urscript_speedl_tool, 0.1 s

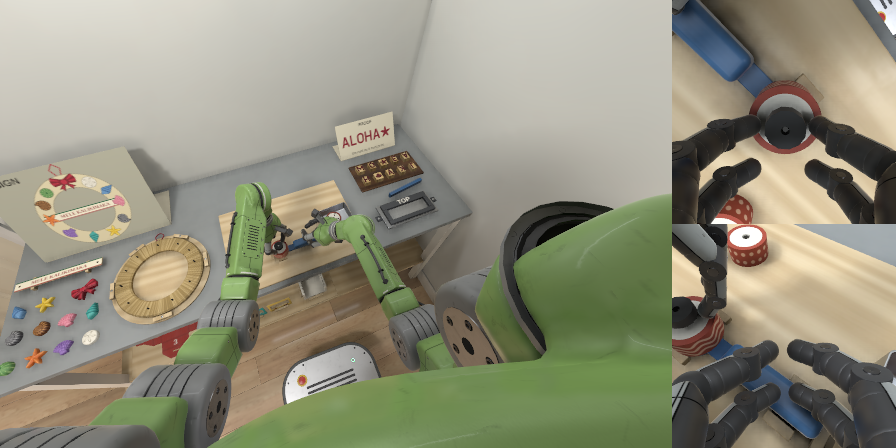R -94 770 442, -63 69 36, 50 0 87, 5, tips 18 -11 146, 18 10 147, -18 11 147, -18 -11 147. L -213 770 397, 0 100 0, -38 0 -93, 34, tips 19 25 147, 18 -25 147, -18 -25 146, -18 25 147. Base. Camera 832, 0 85 53, 100 0 0

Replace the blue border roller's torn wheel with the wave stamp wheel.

speedl(in_tool([0.000, 0.000, 0.000, 0.00, 0.00, 0.00]), a=5) # right
rq_move(244) # right
set_thumb([0.000, 0.000, 0.000]) # right
set_index([0.000, 0.000, 0.000]) # right
set_middle([0.000, 0.000, 0.000]) # right
set_ring([0.000, 0.000, 0.000]) # right
speedl(in_tool([0.000, 0.000, 0.000, 0.00, 0.00, 0.10]), a=5) # left
rq_move(206) # left
set_thumb([0.000, -0.020, 0.000]) # left
set_index([0.000, 0.030, 0.000]) # left
set_middle([0.000, 0.060, 0.000]) # left
set_ring([0.000, -0.050, 0.000]) # left
set_base([0.000, 0.000, 0.00])
